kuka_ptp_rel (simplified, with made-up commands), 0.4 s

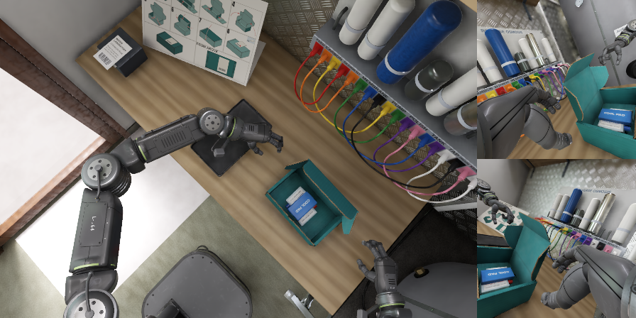R joints 61 59 -69 96 102 -24 -9, 595 -171 169, 19 52 -83, 79 42 45, 44, tips 13 11 104, 20 68 106, 5 68 105, -8 33 56, -18 33 50. L joints 67 53 -71 74 135 -41 -46, 628 211 169, 10 -55 -83, -71 55 -44, 44, tips 13 -11 105, 20 -67 105, 5 -68 105, -8 -33 55, -17 -32 50. Torso joints 707. Base. Camera 402 118 1059, 16 15 -98, 70 -72 0

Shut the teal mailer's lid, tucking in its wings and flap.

R: PTP_REL {A1 1.76, A2 -8.55, A3 -0.65, A4 -9.79, A5 1.63, A6 2.84, A7 3.71}
L: PTP_REL {A1 0.55, A2 -8.92, A3 1.35, A4 -9.72, A5 1.68, A6 1.68, A7 3.38}
L: GRIP(43.5)
